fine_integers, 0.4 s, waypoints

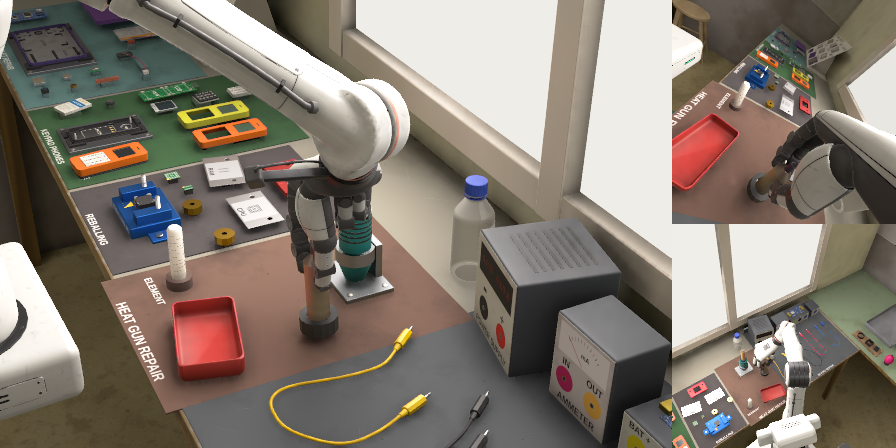R 483 -171 105, 1 -1 -100, 26 97 0, 20, tips 21 43 176, 35 85 179, 9 83 178, -14 61 79, -31 60 72. Camera -26 -1166 844, 41 75 -52, 88 -48 -1
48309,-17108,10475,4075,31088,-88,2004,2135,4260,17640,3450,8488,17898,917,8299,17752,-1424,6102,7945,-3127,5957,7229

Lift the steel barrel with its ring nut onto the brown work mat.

48368,-17103,8331,4072,31085,-86,536,2546,5351,17341,3152,7347,17500,918,8149,17702,-1438,6105,7933,-3072,5951,7231
